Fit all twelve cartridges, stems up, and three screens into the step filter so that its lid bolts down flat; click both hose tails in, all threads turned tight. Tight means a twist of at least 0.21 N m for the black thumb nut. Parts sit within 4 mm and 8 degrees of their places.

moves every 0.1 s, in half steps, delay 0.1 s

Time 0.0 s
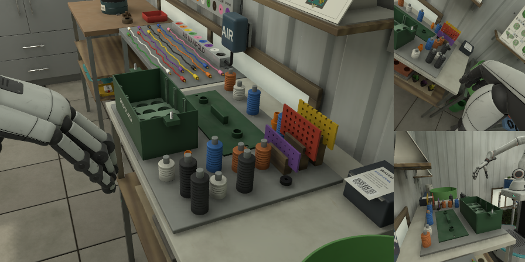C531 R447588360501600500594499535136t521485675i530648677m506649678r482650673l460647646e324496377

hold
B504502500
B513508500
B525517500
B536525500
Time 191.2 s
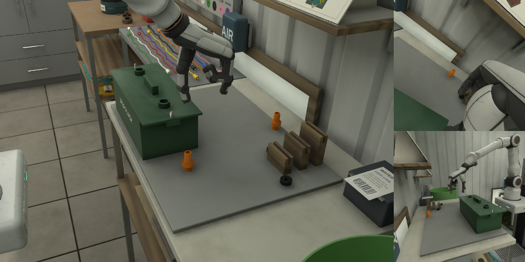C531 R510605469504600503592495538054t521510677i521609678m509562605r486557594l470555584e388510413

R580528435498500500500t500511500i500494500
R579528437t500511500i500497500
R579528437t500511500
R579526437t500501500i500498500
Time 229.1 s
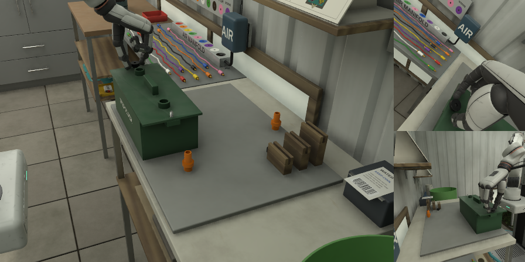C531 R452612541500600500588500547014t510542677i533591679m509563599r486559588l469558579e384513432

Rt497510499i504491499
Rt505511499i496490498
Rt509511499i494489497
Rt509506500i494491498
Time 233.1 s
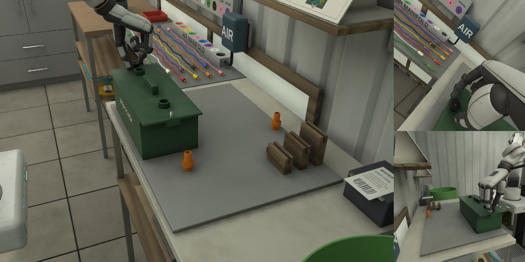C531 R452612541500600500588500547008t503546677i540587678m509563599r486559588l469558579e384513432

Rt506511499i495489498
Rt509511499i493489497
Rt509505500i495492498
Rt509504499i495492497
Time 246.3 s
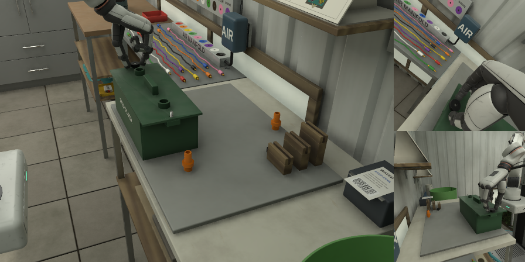C531 R452612541500600500588500547016t521540677i522593678m509563599r486559588l469558579e384513432

Rt483506500i515495500
Rt483509500i515492500
Rt491510500i509491500
Rt501510500i501490499
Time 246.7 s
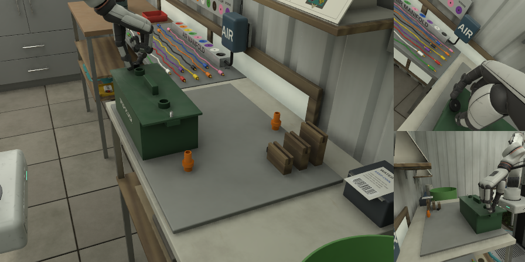C531 R452612541500600500588500547008t502546677i540587678m509563599r486559588l469558579e384513432

Rt508511499i495489498
Rt509510499i493488497
Rt509505499i494492497
Rt509504499i494492497
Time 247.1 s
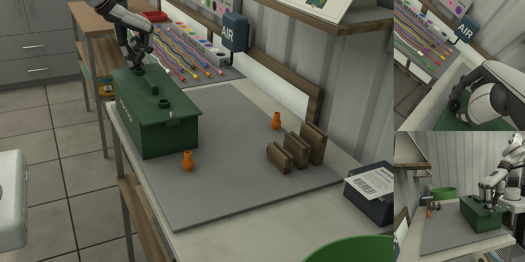C531 R452612541500600500588500547000t504553677i539583679m509563599r486559588l469558579e385513432

Rt511504499i494493497
Rt512505498i493492496
Rt512505498i492492496
Rt512506497i492491496
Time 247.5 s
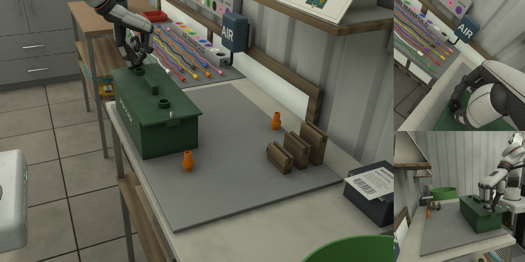C531 R452612541500600500588500547005t510549677i533587679m509563599r486559588l469558579e385513432

Rt512508497i493490496
Rt510510497i494490497
hold
Rt502497500i498502500
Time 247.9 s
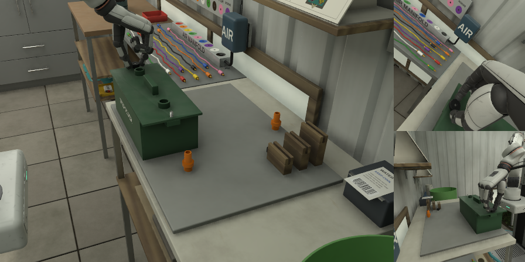C531 R452613541500600500588500547010t520545677i523589678m509563599r486559588l469558579e385513432

Rt501494500i500505500
Rt499495500i502505500
Rt492498500i507502500
Rt485504500i514497500
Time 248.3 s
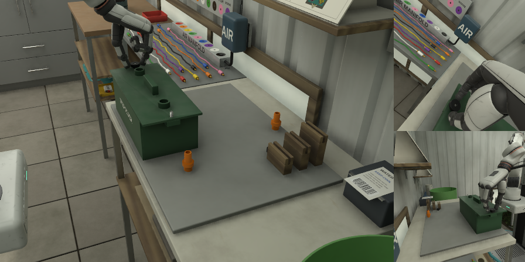C531 R452612541500600500588500547017t520540677i523594678m509563599r486559588l469558579e384513432

Rt482508500i516492500
Rt487510500i511491500
Rt497510499i503491499
Rt506511499i497490498
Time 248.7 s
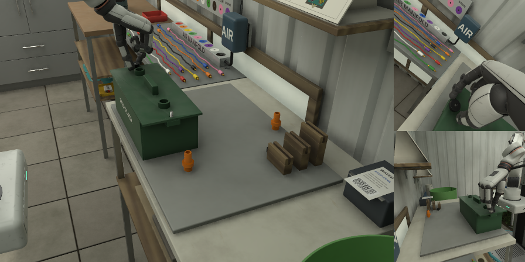C531 R452612541500600500588500547005t501548677i541585679m509563599r486559588l469558579e384513432

Rt509511499i494489497
Rt509505500i495492498
Ri495493498
Rt509503499i494493497
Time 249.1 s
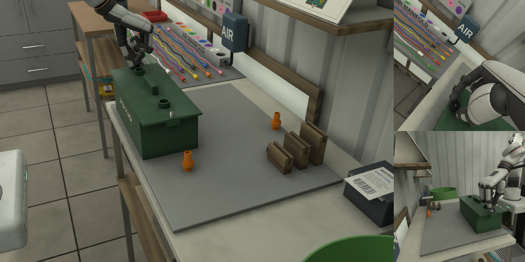C531 R452612541500600500588500547000t505554676i538583679m509563599r486559588l469558579e385513432

Rt510503499i493493497
Rt512504498i493493496
Rt513505498i493492497
Rt513507497i493492496
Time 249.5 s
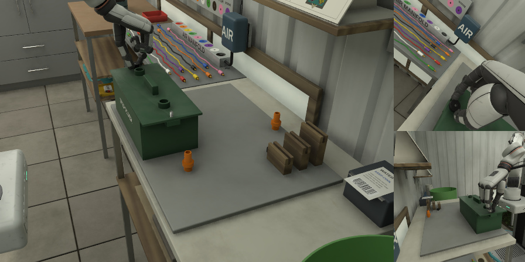C531 R452612541500600500588500547006t510548676i532587678m509563599r486559588l469558579e385513432

Rt512509497i493491497
Rt510510497i495490497
Rt504498500i496501500
Rt502496500i499504500
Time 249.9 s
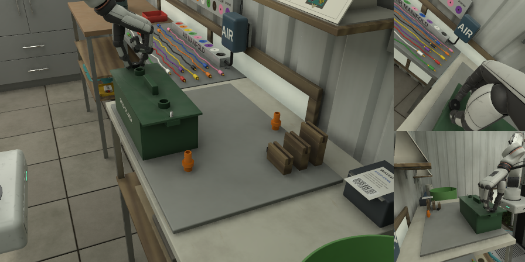C531 R452612540500600500588500547010t520545677i522589678m509563599r486559588l469558579e385513432

Rt500495500i500505500
Rt496497500i505503500
Rt488501500i511499500
Rt483507500i516494500
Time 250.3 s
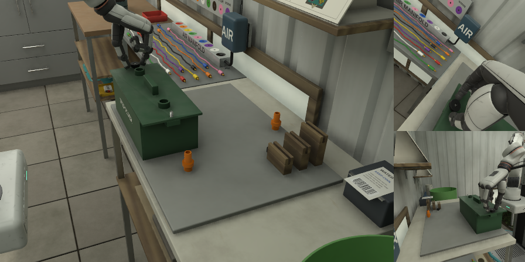C531 R452612541500600500588500547017t518540677i525593678m509563599r486559588l469558579e384513432

Rt484510500i514491500
Rt493510499i507491499
Rt503510499i499491498
Rt509511499i495489497
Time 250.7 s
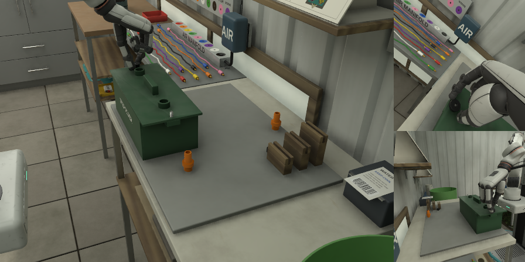C531 R452612541500600500588500547002t501550676i541584678m509563599r486559588l469558579e385513432

Rt510506500i494490498
Ri495491498
Rt509504499i494492497
Rt510504499i493492497
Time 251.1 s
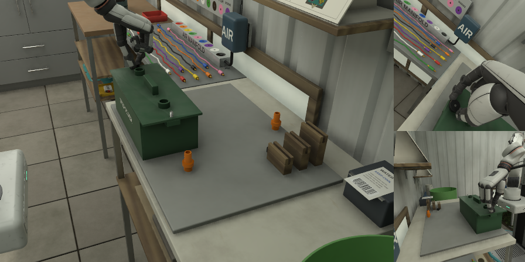C531 R452612541500600500588500547000t505553676i538584679m509563599r486559588l469558579e385513432

Rt511504498i492493496
Rt512505498i492492496
Rt513507497i493491496
Rt512508498i494490497
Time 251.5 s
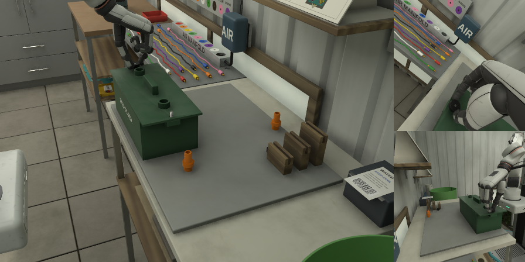C531 R452612541500600500588500547007t513547676i529588678m509563599r486559588l469558579e385513432

Rt510509497i495489497
Rt505498500i496500500
Rt502496500i498503500
Rt501495500i499505500
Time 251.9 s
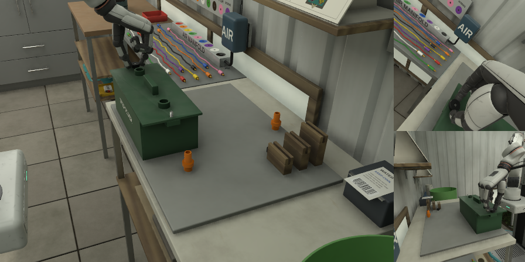C531 R452612541500600500588500547012t520544676i522590679m509563599r486559588l469558579e385513432

Rt498496500i502504500
Rt491499500i508501500
Rt485505500i515496500
Rt483509500i516491500
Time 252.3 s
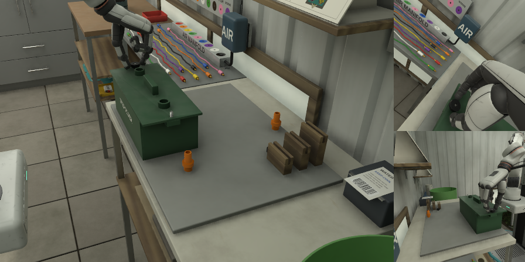C531 R452612541500600500588500547017t515540677i528593679m509563599r486559588l469558579e384513432

Rt489510499i510491499
Rt498510499i501491498
Rt506511499i495490497
Rt509511499i494489497
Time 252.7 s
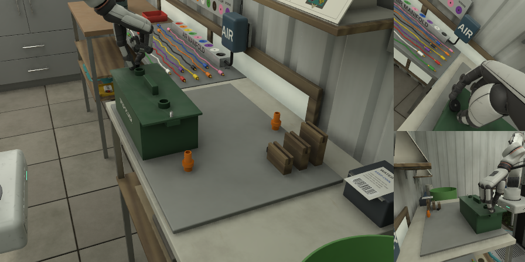C531 R452612541500600500588500547000t502552676i540583678m509563599r486559588l469558579e384513432

Rt509505500i495492498
Rt509503500
Rt510503499i495493497
Rt511503499i493493497
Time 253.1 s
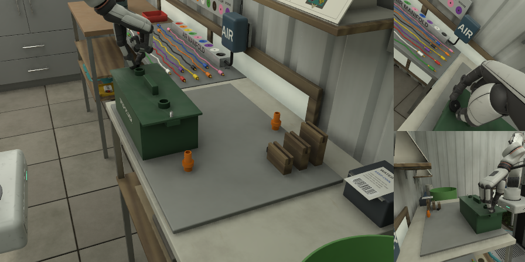C531 R452612541500600500588500547000t506553676i537583678m509563599r486559588l469558579e385513432

Rt512504498i492493497
Rt513505498i492493497
Rt513507498i493492497
Rt513508498i494491497
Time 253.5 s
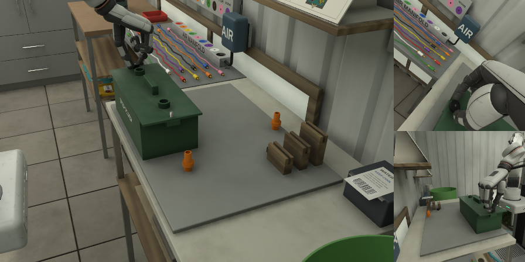C531 R452612541500600500588500547007t512547676i529587678m509563599r486559588l469558579e385513432

Ri496490497
R499498496500502500500t508507498i498492498
Rt506500499i499499499
Rt505494500i499505500
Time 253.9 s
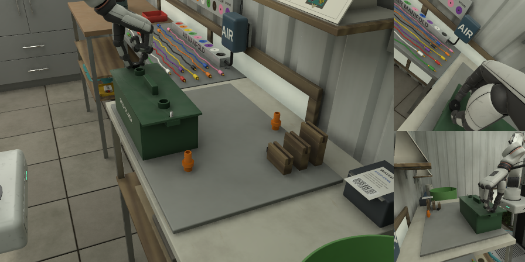C531 R452612541500600500588500547009t517545676i523589679m509563599r486559588l469558579e385513432

hold
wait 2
Rt500499500
Rt500501500
Rt500499500m500499502r500500501
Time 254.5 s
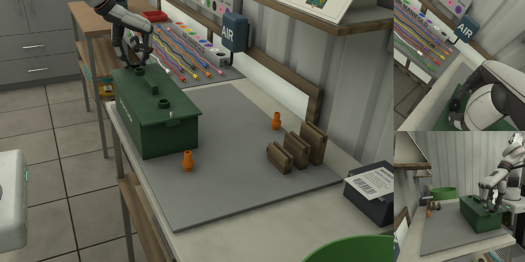C531 R452612541500600500588500547017t521540676i522593678m509563599r486559588l469558579e384513432

Ri499501499m500498506r499500503l501498504
hold
Ri499500500m500500503r500500503l500498504
R500500498m500501501r500499502
R500502498m500501501
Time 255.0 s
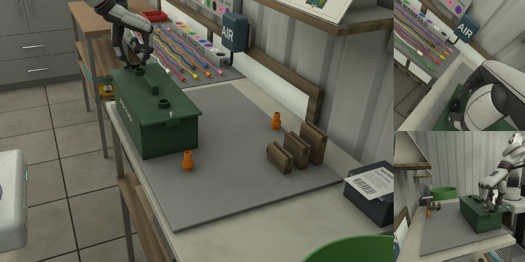C531 R452612541500600500588500547018t521539676i522594678m509561605r486558592l470556583e384513432

R500502498500498498500r500499501
Rl501500500
R499500498500500500500
hold
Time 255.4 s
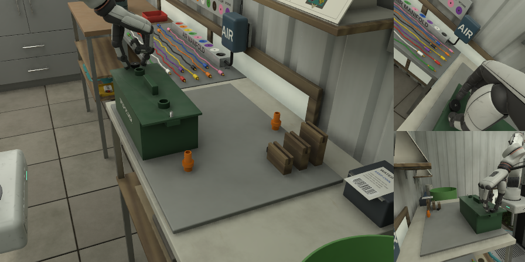C531 R452613541501600500588499548018t521539676i521594678m509562605r486557593l469555585e384513432

hold
R499498498t500503501i500496500
Rt500504501i500495500
Rt500504500i500494500
Rt500506500i500494500
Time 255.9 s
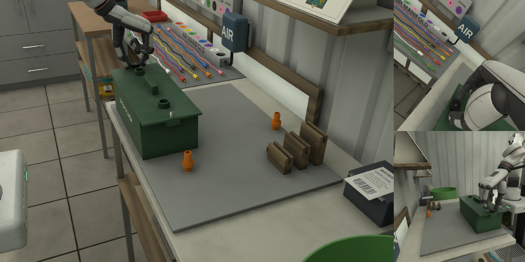C531 R452613541500600500588499547013t521542677i521591678m509562605r486557594l470555584e384513432

Rt500506500i500499500
R499500496500502500500t501506498i501492498
R499500496500508500500t502517494i503481493m500500496r500501497l500501497
R500500498500514500500t503527490i505470489r500500496l501500496
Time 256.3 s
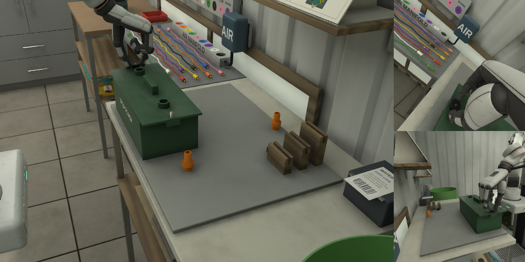C531 R452613541501600500589499546010t521544677i521590679m509562605r486557593l470555584e384513432

R500498498500518500500t503530489i506468487m500500495r500500496l501501496
R499496498500518500500i505469488m500500495r500500496l501501496
R499496498500518500500t504527491i504472490r500500496l501501496
R499496498500520500500t504520494i503479493m500500496r500501496
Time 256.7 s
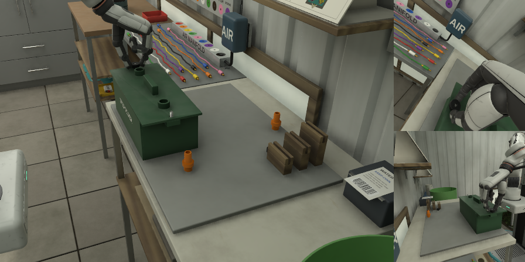C531 R452613541500600501594499534009t519545676i522588678m509563599r486557588l470557579e385513434

R499496498500520500500t505513497i502486496m500500496r500501496l500501497
R500496498500518500500m500500496r500501496l500501497
R499496498500518500500t507517495i503483495m500500496r499501496l500501497
R499498498500518500500t507521494i503481494m500500496r499501497l500501497
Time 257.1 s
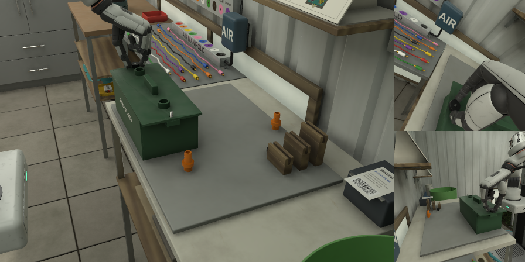C531 R452613540500600501598500521010t518544676i522587678m509563594r486558583l470558575e385514436

R498498500500518500500t507524493i503478493m500501496r499502498
R500496500498518500500t508526491i504475491r500502498l500501499
R500496500498518500500t509529490i505473490r500502499
R500496500500520500500t509531489i505472489
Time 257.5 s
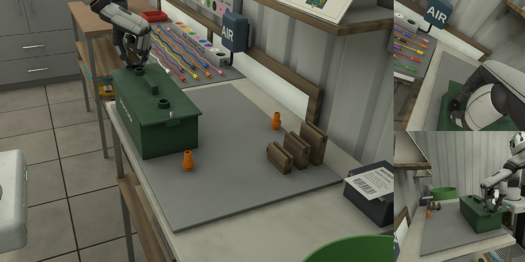C531 R452613540500600500600500507009t518545676i522586678m510564590r486560580l469559572e385516440

R500496502500520500500
R500496502500518500500t510530489
R500496502500518500500
R500496500500518500500t512530489i504473489
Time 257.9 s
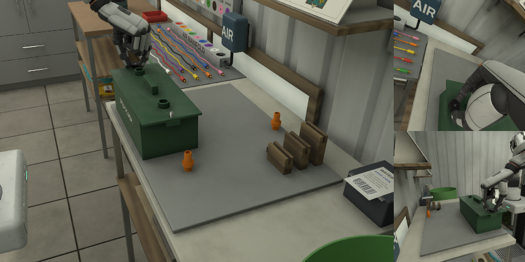C531 R452613540500600500600500493008t516546676i523586678m510564589r486561580l469559572e386517443

R500496500500518500500
R500496502500518500500
R500496502500514500500t514530490
R500496502502510500500
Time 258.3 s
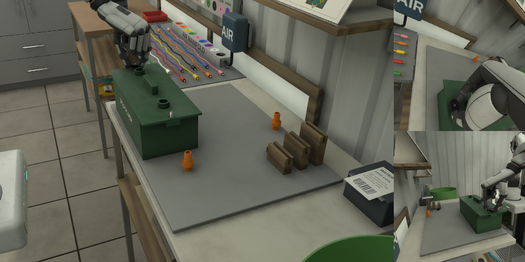C531 R451613540500600500598500480008t516546676i522585677m510564589r486561580l469559572e386519447

R501496502502508500500
R501496502500506500500
R501496502500506500500t516530489i505474490
R501496502500508498500
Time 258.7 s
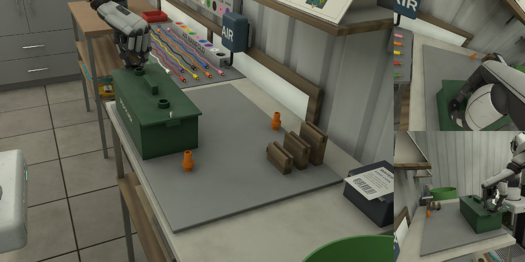C531 R451613540500600500597500475008t516546676i522585677m510564589r486561580l469559572e387520449

R501496502500508498500
R501496502502506500500
R501496502502506500500
R503496505500506500500t516531489
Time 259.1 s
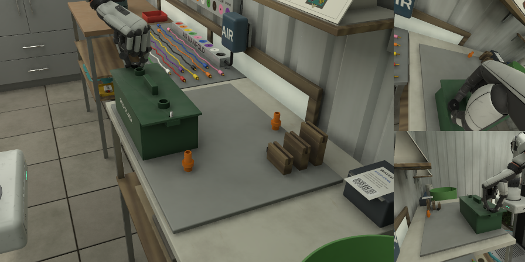C531 R451613540500600500596500471008t517546676i524585678m510564589r486561580l469559572e387521450

R503496505500506500500
R503496503502508500500
R503496503502512500500
R503496505500516500500t517531489
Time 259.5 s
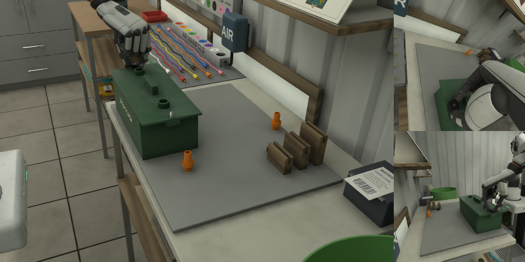C531 R451613540500600500594500466008t517546676i524585678m510564589r486561580l469559572e387521451

R503496505500520498500
R503496503500520498500
R503496503502514500500t519531489i502474490
R505496503502510500500
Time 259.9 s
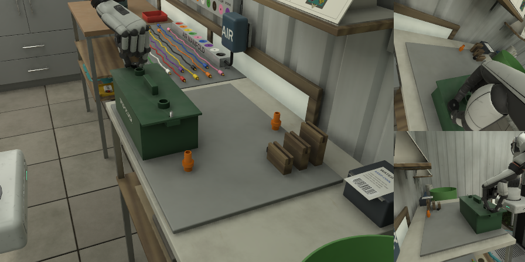C531 R451613540501600499589499454008t517546676i524585678m510564589r486561580l469559572e388524455

R505496503500508500500
R503496503500508500500t520532488i504476491
R500498498502498500500
hold
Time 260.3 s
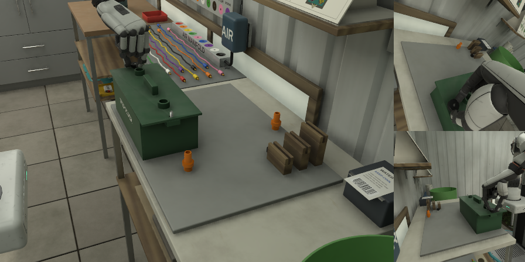C531 R451613539500600499587500450008t518546676i522585677m510564589r486561580l469559572e389525456

hold
hold
hold
Rt510518495i502486496
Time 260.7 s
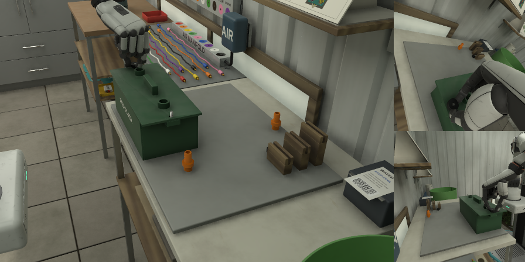C531 R450613539500600500588500453008t521545676i522585677m510564589r486561580l469559572e388524455

Rt500502500i500499500
R504496501t500499500i500501500
R504496501t500499500i500501500
R502494500t502499499i500502499
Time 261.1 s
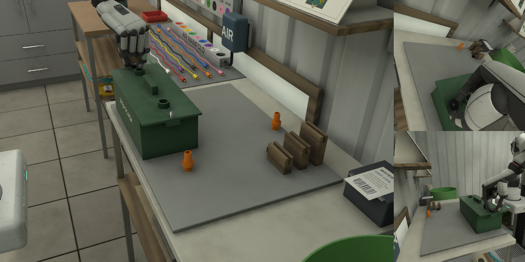C531 R451613539500600500588500452011t519543677i522587678m510564589r486561580l469559572e388524455

R500488500t502499500i500502500
R500474498t502494500i499508500m500500503r500498503l500499502
R503462497t502491500i499509500m500500506r500499505l501497508
R510460492498498500500t501494500m500496508r500499505l501498505
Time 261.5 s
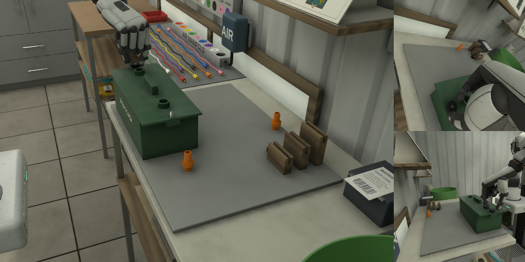C531 R451609540500600500588500452018t521538676i522592678m510564591r486559582l469558574e388524454

R522466485496496501500m499498509r500498509l502497505
R544478474495492503500m499501506l501498504
R565488463493486504500t500501500i500501500m499501506r500499507
R579498454488482505500m500500503r500500503l500500502
